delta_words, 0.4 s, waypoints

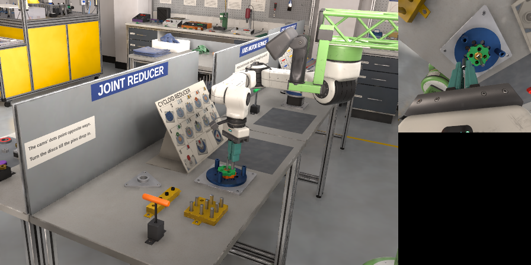R 151 609 1327, 0 100 0, -54 0 84, 10. Base. Camera 1570, 2 36 93, 100 -4 0

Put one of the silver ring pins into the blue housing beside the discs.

R right 5 down 12 away 6 tipaway 0 close 10 B500500500
